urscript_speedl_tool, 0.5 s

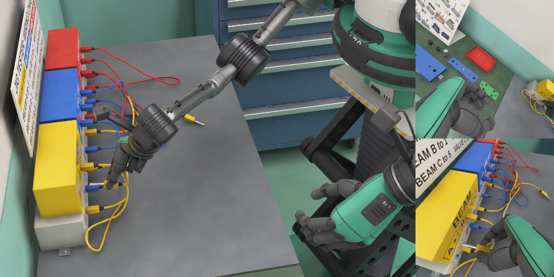R -232 822 895, -48 84 -27, -11 25 96, 1, tips 15 36 124, 16 60 125, 7 45 63, -10 43 56, -22 42 51. L 134 621 608, -48 57 67, 55 -40 73, 25, tips 15 -26 124, 21 -67 126, 4 -67 125, -12 -68 122, -27 -69 109. Base. Camera 939, -2 62 78, 100 3 0

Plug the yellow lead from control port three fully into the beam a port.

speedl(in_tool([0.009, 0.006, 0.011, 0.16, -0.28, 0.30]), a=5) # right
rq_move(255) # right
set_thumb([0.000, 0.000, 0.000]) # right
set_index([0.000, 0.000, 0.000]) # right
set_middle([0.000, 0.000, 0.000]) # right
set_ring([0.000, 0.000, 0.000]) # right
set_little([0.000, 0.000, 0.000]) # right
speedl(in_tool([0.000, 0.000, 0.000, 0.00, 0.00, 0.00]), a=5) # left
rq_move(187) # left
set_thumb([0.000, 0.000, 0.000]) # left
set_index([0.000, 0.000, 0.000]) # left
set_middle([0.000, 0.000, 0.000]) # left
set_ring([0.000, 0.000, 0.000]) # left
set_little([0.000, 0.000, 0.000]) # left
set_base([0.000, 0.000, 0.000])
